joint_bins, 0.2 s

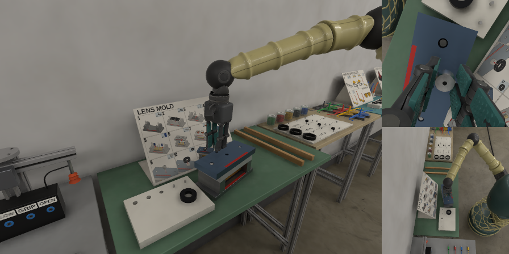R joints 134 23 57 103 -52 -72 -36, 687 -3 170, 1 1 -100, 99 13 1, 27. Torso joints 508. Camera 264 410 475, 75 -54 -38, -59 -81 -2

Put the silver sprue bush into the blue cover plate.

131 138 124 136 125 128 125 32 127
